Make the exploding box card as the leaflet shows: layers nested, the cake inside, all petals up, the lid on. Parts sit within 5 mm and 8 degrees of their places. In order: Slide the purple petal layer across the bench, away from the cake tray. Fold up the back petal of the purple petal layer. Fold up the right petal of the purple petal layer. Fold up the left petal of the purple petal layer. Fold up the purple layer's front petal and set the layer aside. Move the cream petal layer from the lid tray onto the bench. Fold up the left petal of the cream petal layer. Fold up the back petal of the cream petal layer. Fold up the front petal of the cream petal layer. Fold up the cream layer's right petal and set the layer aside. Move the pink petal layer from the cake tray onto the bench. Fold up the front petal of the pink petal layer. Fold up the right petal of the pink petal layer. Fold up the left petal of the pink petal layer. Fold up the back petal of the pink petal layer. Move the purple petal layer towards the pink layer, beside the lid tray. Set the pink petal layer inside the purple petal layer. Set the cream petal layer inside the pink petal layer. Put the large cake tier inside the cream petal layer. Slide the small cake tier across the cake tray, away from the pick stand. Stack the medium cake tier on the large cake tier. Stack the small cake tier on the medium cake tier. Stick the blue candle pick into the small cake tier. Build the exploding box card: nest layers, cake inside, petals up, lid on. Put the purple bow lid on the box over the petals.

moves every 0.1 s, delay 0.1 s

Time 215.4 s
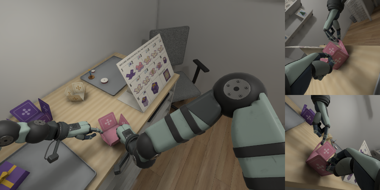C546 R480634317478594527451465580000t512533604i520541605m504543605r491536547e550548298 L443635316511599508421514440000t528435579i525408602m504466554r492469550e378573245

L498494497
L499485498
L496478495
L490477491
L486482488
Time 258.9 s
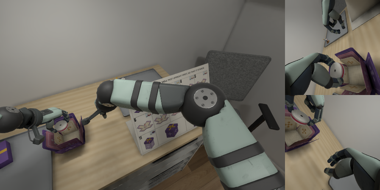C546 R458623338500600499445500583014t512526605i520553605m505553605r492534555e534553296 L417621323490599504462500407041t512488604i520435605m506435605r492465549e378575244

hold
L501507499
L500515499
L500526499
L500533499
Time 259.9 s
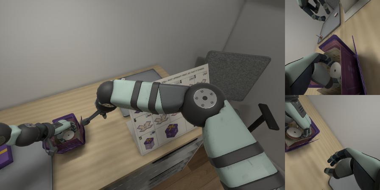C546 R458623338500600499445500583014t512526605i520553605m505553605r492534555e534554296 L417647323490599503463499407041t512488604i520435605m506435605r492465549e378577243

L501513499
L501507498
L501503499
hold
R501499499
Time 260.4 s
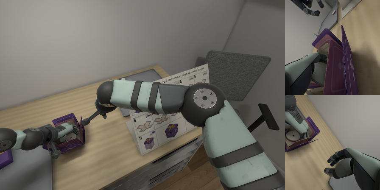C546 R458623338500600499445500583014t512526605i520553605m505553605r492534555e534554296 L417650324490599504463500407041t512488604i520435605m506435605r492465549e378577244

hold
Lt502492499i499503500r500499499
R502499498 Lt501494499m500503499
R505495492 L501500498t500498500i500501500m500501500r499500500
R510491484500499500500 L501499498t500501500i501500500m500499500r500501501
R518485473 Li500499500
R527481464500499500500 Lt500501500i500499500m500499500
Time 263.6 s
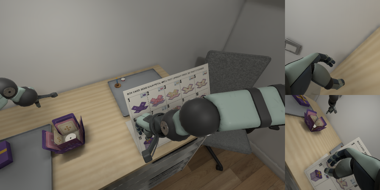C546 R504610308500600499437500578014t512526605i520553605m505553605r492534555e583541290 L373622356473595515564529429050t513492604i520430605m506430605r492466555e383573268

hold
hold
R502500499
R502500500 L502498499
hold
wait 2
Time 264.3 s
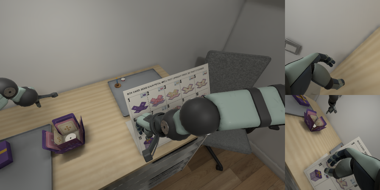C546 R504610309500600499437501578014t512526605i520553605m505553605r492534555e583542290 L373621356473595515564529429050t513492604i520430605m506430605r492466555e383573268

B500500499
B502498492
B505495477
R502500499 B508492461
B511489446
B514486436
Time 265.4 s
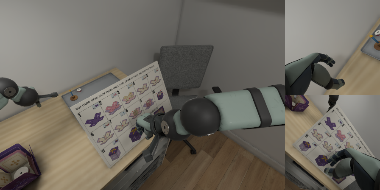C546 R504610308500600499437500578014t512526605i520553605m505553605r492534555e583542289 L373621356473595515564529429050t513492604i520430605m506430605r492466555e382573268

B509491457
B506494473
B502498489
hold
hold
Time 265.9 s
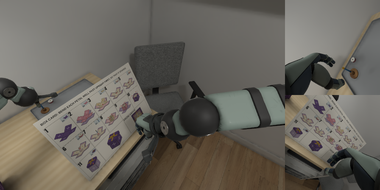C546 R503610308500600499437500578014t512526605i520553605m505553605r492534555e582542289 L373621356472595515564529429050t513492604i520430605m506430605r492466555e382573267

hold
hold
hold
hold
hold
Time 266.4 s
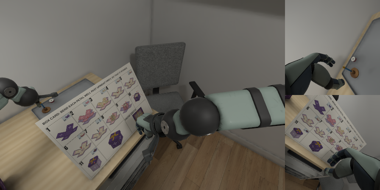C546 R504610309500600499437501578014t512526605i520553605m505553605r492534555e583542289 L373621356473595515564529429050t513492604i520430605m506430605r492466555e383573268

hold
hold
L501499500t500499500i500501500
L501500505t500495500i500504500m499504500
L499502512t500492500i500508500m499507500
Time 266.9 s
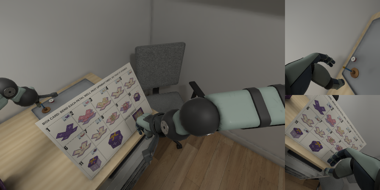C546 R504610309500600499437500578014t512526605i520553605m505553605r492534555e583542290 L373621357473595515564529429049t513492604i520430605m506430605r492466555e383573269

L497505521t500489500i500510500m500510500
L496507529t500489500i500511500m500511500
L496507533t500490500i500511500m500511500
L496507534t500492500i500504500m500505500
L495509532t500497500i500504500m500505500
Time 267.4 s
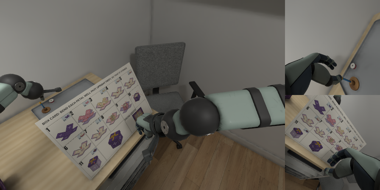C546 R504610309500600499437501578014t512526605i520553605m505553605r492534555e583542290 L371625370473595514564529429021t513478604i520445605m505445605r492466555e389573280

L493511528t500497500i500502500
L491514520t500499499i500501500m500502499
L490518512t500494498i499503499m500504498r500500499
L489521507t500499500i500501500m500501500r500500501
L490521504t500498500i500501500m500501500r500500499
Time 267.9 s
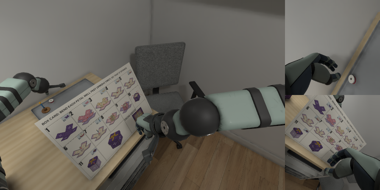C546 R504610308500600499437500578014t512526605i520553605m505553605r492534555e583542289 L366633382473595514564529429011t513472603i520448605m505449604r492466555e396576289

L494519502t500496499i500502499m500502499r500500498
L497516500t500502501i500500501m500499501r500500501
L500512499t500502501m500498501r500500501
L501507499i500499501
hold
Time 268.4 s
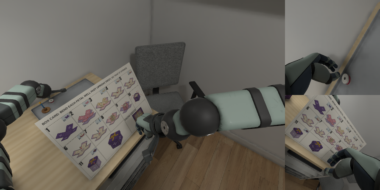C546 R504610308500600499437501578014t512526605i520553605m505553605r492534555e583542289 L363642383473595515564529429012t513473604i520448606m505448605r492466555e399580292

L501500498
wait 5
L501498498
hold
hold
hold
L501499498
L501501498
L501503498
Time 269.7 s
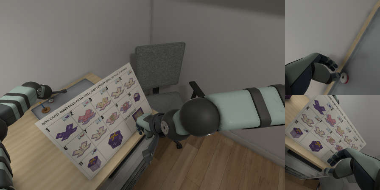C546 R504610308500600499437501578014t512526605i520553605m505553605r492534555e583542289 L363643383473595515564529429013t513473604i520448605m505448605r492466555e398580291

L501504499
L501503499
L501502498
L501501498
L501500498
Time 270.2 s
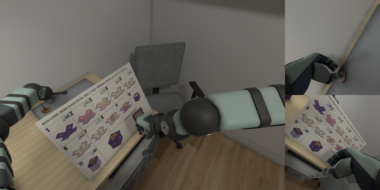C546 R504610308500600499437501578014t512526605i520553605m505553605r492534555e583542289 L363645383473595515564529429013t513473604i520448605m505448605r492466555e399581292

L501498498
L501498499
hold
hold
hold
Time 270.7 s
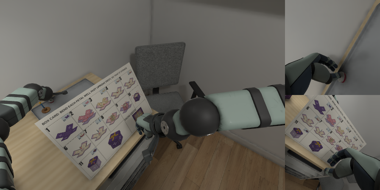C546 R504610308500600499437501578014t512526605i520553605m505553605r492534555e583542289 L363645383472595515564529429013t513473604i520448605m505448605r492466555e399581292

hold
L501499498
L501500498
L502501498
L502501498
L504501497t500501500
L507501495
L509501494t500503501
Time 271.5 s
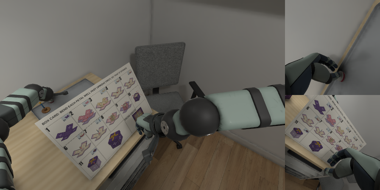C546 R504610308500600499437500578014t512526605i520553605m505553605r492534555e583542290 L364646382472595515564530429011t512471604i520448605m505448605r492466555e398581291

L510500493t500504501
L510500492t500505501
L510500492
L508500494t501506502
L507500496
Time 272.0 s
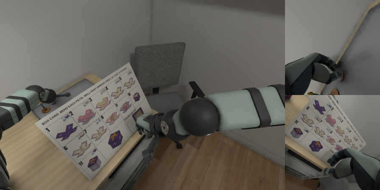C546 R504610308500600499437500578014t512526605i520553605m505553605r492534555e583542290 L368646380472595515564530429011t512471604i520448605m505448605r492466555e396580289

Lt501506502
hold
Lt502507501
hold
L502501498t502507501
L505501495500501500500t502507501
L510500492500503500500t502508502
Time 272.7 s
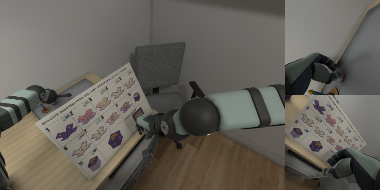C546 R504610308500600499437501578014t512526605i520553605m505553605r492534555e583542290 L370645379472595515563530429012t512472604i520448605m505448605r492466555e395580288

L514500488500505500500
L516500486500506500500
L517501483499508500500
L518501482499509500500t501507501
L516501480500511500500
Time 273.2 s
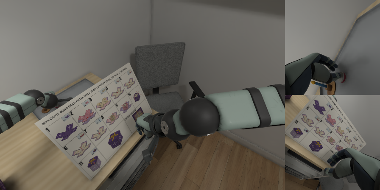C546 R504610308500600499437500578014t512526605i520553605m505553605r492534555e583542290 L377645373474595518555529422013t513474605i520448605m505448605r492466555e390578281

L515501479500513500500
L514501477500514500500
L514501477500514500500
L512501477500514500500
L511501478499513500500
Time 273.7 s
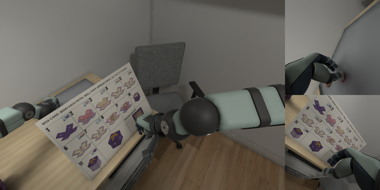C546 R504610309500600499437501578014t512526605i520553605m505553605r492534555e583542290 L385645363479595524535530411013t513474605i520448605m505448605r492466555e382577267

L509501479499512500500
L508501480500511500500t500506501
L506500483500509500500
L504499487500507500500
L503494492t499505500
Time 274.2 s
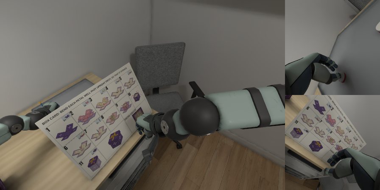C546 R504610309500600499437500578014t512526605i520553605m505553605r492534555e583542290 L388645355483595526519529406015t513476605i520448605m505448605r492466555e379578256

L502488496500502500500
L501484499t499500500
L501485499t500496500
L501490499t500495500
L500495499
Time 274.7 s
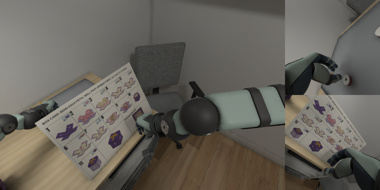C546 R504610309500600499437501578014t512526605i520553605m505553605r492534555e583542290 L389640354484595526518529406016t513476605i520448605m505448605r492466555e379577254

L500498499
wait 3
L501499499
hold
hold
L508499500499505500500t500502500i500497500m500497500
L516498501497511501500t500506500i500493500m500494500
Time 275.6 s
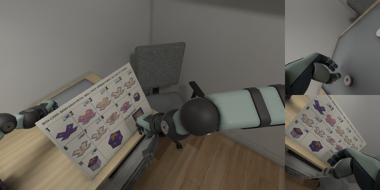C546 R504610309500600499437501578014t512526605i520553605m505553605r492534555e583542290 L389640354484595526516529405015t513474605i520448605m505447605r492466555e379577254

L526497502495520502500t500509500i500490500m500491500
L534497503493526503500t500511500i500489500m500489500
L539497504492530503500t500511500i500490500m500489500
L541496504491531503500i500493500m500493500
L540496504491531503500
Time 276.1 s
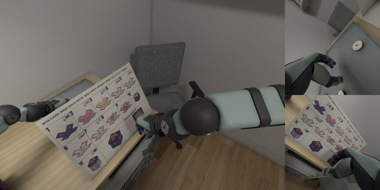C546 R504610309500600499437501578014t512526605i520553605m505553605r492534555e583542290 L406639357491598519471516406042t512488605i520433606m505433605r492466555e380576261

L541496504492532503500
L540497504492531503500e515495535
L538497504492529503500e517495536
L531498502493523502500e517496531
L522497502496516502500
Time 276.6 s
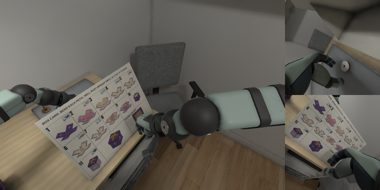C546 R504610308500600499437501578014t512526605i520553605m505553605r492534555e583542289 L425638359493599509427501432045t512489605i520432606m505432605r492466555e387572277

L511498500498508501500
hold
hold
hold
L501504499
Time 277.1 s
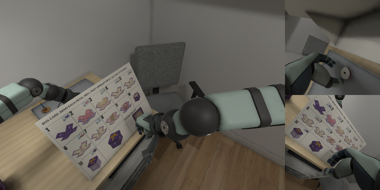C546 R504610308500600499437500578014t512526605i520553605m505553605r492534555e583542290 L428637359493599508422500437045t512490605i520432606m505432605r492466555e389572280

L501509500
L500515500
L500518499
L500518499
L500515499
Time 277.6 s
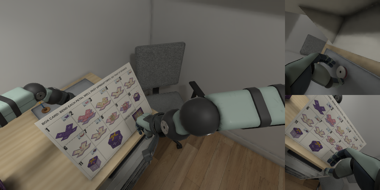C546 R504610308500600499437501578014t512526605i520553605m505553605r492534555e583542289 L428646360493599508422499437045t512490605i520432606m505432605r492466555e390574281

L500511499
L501507499
hold
hold
hold
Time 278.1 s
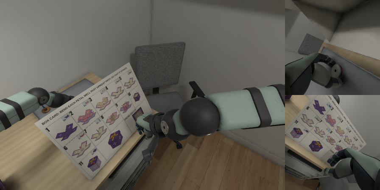C546 R504610308500600499437501578014t512526605i520553605m505553605r492534555e583542289 L427649360493599508422500437045t512490605i520432606m505432605r492466555e390575281

Lt500495500i500503500m500504500
Lt500494500i500505500m500505500
Li500505500m500505500
Lt500494500i500505500m500505500
Lt500494500i500506500m500505500
Li500506500m500505500
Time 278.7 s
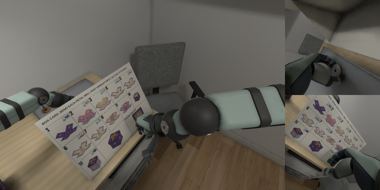C546 R504610308500600499437501578014t512526605i520553605m505553605r492534555e583542289 L427649360493599508422500437031t512482605i520439606m505439606r492466555e390575281

Lt500499500i500501500m500501500
Lt501494498i500502499m500502499r500500499
Lt501490498i500503499m500503499r500500497
Lt501491498
Lt501491498i499505499m500504499
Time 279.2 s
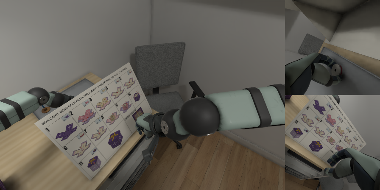C546 R504610308500600499437501578014t512526605i520553605m505553605r492534555e583542289 L427649360493599508422500437028t513481605i521439605m505440605r492466553e390575281

Li499506499r500500498
Lt501492499r500500498
Lr500500498
hold
L501496499t501492498i499505499r500499498
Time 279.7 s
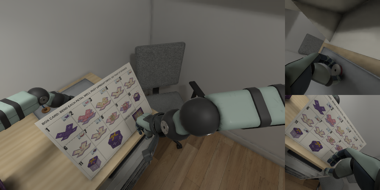C546 R504610308500600499437501578014t512526605i520553605m505553605r492534555e583542289 L427649360493599508422500437028t513481605i520440605m505441605r492466551e390575281

L501490499
L497478499500497500500
L490465500500491500500
L483454502500484500500r500499499
L477447503500478500500
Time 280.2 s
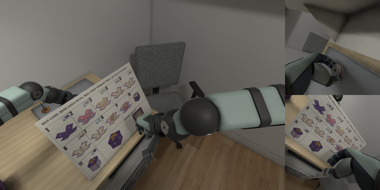C546 R504610308500600499437501578014t512526605i520553605m505553605r492534555e583542289 L424636360493599507430500428028t513481604i520440605m505441605r492465549e388571278

L476451503500478500500
L481463501500482500500
L488477500500489500500
hold
L500497500500499501500
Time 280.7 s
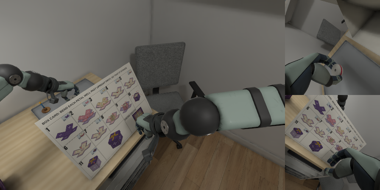C546 R504610309500600499437501578014t512526605i520553605m505553605r492534555e583542290 L415620361491600505452500412028t513481604i520440605m505441605r492464548e386566274

hold
hold
L501499498 B499501504
B497503515
B493506531
